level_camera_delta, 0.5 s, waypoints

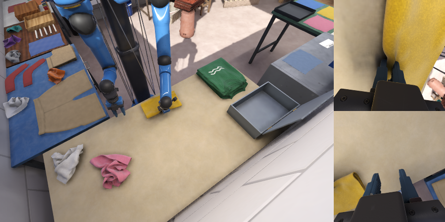R -352 824 493, 5 98 -20, -98 0 -22, 41. L -85 974 612, -16 92 36, -37 -40 84, 13. Base. Camera 1792, -5 85 52, 100 6 0

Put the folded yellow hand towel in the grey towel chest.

R500500500500500500500 L501453496482500492495 B500500500
